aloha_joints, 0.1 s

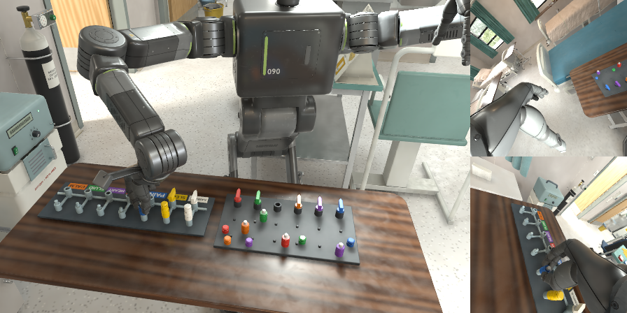R joints 105 47 -118 82 -79 110 1, 432 -385 921, -1 -1 -100, -86 -51 1, 7, tips 15 35 124, 24 58 125, 7 57 125, -10 41 57, -21 41 52. L joints 120 64 -64 120 95 -107 56, 354 269 1225, 0 0 -100, -100 0 0, 96, tips 15 12 123, 21 -106 124, 4 -106 125, -13 -107 122, -28 -104 102. Torso joints 283. Base. Camera 1052 -239 1476, -82 8 -57, 9 100 0
[2.100, 1.124, -1.121, 2.102, 1.663, -1.867, 0.976, 1.00, 0.015, 0.012, 0.123, 0.021, -0.106, 0.124, 0.004, -0.106, 0.125, -0.013, -0.107, 0.122, -0.028, -0.104, 0.102, 1.830, 0.824, -2.056, 1.434, -1.371, 1.923, 0.016, 0.07, 0.015, 0.035, 0.124, 0.024, 0.058, 0.125, 0.007, 0.057, 0.125, -0.010, 0.041, 0.057, -0.021, 0.041, 0.052, 0.283, 0.000, 0.000, 0.000]

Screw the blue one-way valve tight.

[2.097, 1.126, -1.122, 2.105, 1.662, -1.864, 0.977, 1.00, 0.015, 0.012, 0.123, 0.021, -0.106, 0.124, 0.004, -0.106, 0.125, -0.013, -0.107, 0.122, -0.028, -0.104, 0.102, 1.786, 0.840, -2.024, 1.239, -1.116, 1.906, 0.378, 0.00, 0.017, 0.055, 0.117, 0.022, 0.049, 0.122, 0.005, 0.048, 0.121, -0.010, 0.042, 0.056, -0.021, 0.041, 0.051, 0.284, 0.000, 0.000, 0.000]
